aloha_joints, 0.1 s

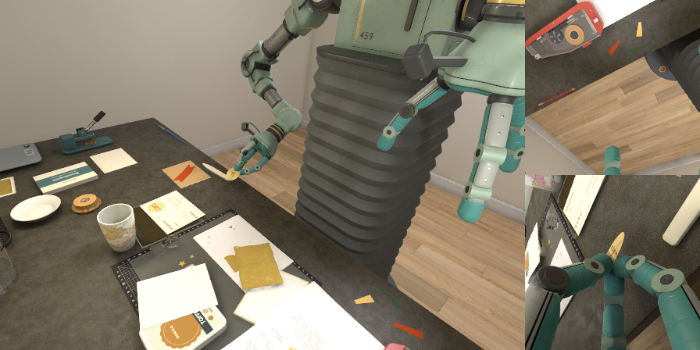R joints 4 53 -80 122 -26 -85 -52, 326 -249 60, 87 -1 -50, -50 1 -87, 0, tips 0 -9 148, 5 5 148, -6 5 148. L joints 104 57 -96 111 -118 114 -73, 448 301 372, 0 0 -100, 0 -100 0, 142, tips 0 82 147, 71 -41 147, -71 -41 147. Torso joints 475. Camera 812 367 531, -58 -61 -53, -75 66 5
[1.813, 0.996, -1.671, 1.940, -2.065, 1.982, -1.281, 1.00, 0.000, 0.082, 0.147, 0.071, -0.041, 0.147, -0.071, -0.041, 0.147, 0.076, 0.930, -1.388, 2.130, -0.454, -1.488, -0.910, 0.00, 0.000, -0.009, 0.148, 0.005, 0.005, 0.148, -0.006, 0.005, 0.148, 0.475]

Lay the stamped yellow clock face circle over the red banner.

[1.812, 0.996, -1.671, 1.940, -2.065, 1.982, -1.281, 1.00, 0.000, 0.082, 0.147, 0.071, -0.041, 0.147, -0.071, -0.041, 0.147, 0.050, 0.908, -1.242, 2.123, -0.286, -1.615, -0.862, 0.00, 0.000, 0.002, 0.143, -0.005, -0.003, 0.141, 0.005, -0.003, 0.141, 0.475]
